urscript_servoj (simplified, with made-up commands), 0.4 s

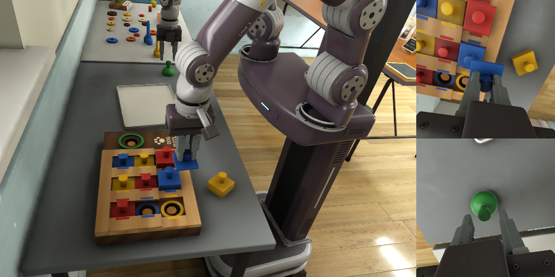R joints 51 23 32 95 1 30 -134, 300 -480 77, 0 1 -100, 99 -12 0, 40. L joints 4 11 32 100 6 38 -101, 411 196 143, -1 -6 -100, -100 5 1, 20. Torso joints 639. Base. Camera 588 718 603, -32 -73 -60, -94 31 12
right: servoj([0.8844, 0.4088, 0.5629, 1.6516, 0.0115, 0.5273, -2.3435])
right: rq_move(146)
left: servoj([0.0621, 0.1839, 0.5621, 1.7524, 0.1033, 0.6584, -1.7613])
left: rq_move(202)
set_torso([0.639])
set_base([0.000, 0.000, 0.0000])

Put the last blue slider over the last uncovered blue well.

right: servoj([0.8854, 0.4077, 0.5633, 1.6526, 0.0112, 0.5264, -2.3443])
left: servoj([0.2085, 0.4048, 0.5627, 1.5637, 0.1060, 0.6341, -1.9767])
left: rq_move(228)
set_base([0.000, 0.000, -0.0001])
